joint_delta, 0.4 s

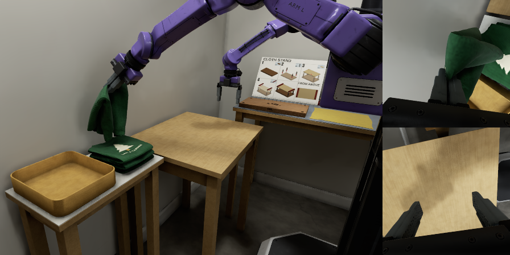R joints 121 28 32 89 -38 -63 -38, 550 -230 871, 0 0 -100, -100 0 0, 94. L joints 123 5 -4 64 -25 -17 119, 773 351 990, 69 21 -69, -70 0 -71, 7. Torso joints 735. Base. Camera 127 920 1149, 46 -82 -34, -87 -50 4

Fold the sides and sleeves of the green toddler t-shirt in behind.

R500500500500499501500500 L443505514406511481494505 B500500500
